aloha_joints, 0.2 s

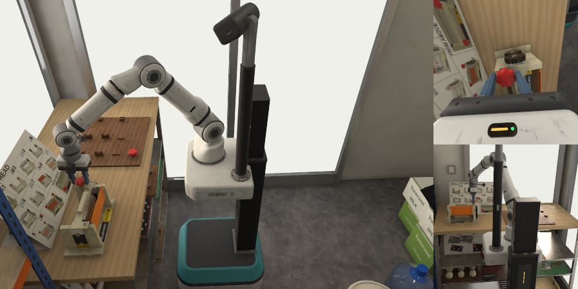R joints -27 31 91 0 58 122, 571 259 161, 0 0 -100, -100 10 0, 42. Torso joints 556. Base. Camera 84 1231 1099, -4 -78 -62, -100 4 1
[-0.468, 0.542, 1.589, 0.004, 1.009, 2.134, 0.38, 0.556, 0.000, 0.000, 0.000]

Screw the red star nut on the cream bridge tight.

[-0.467, 0.543, 1.587, 0.009, 1.015, 2.636, 0.33, 0.556, 0.000, 0.000, 0.000]
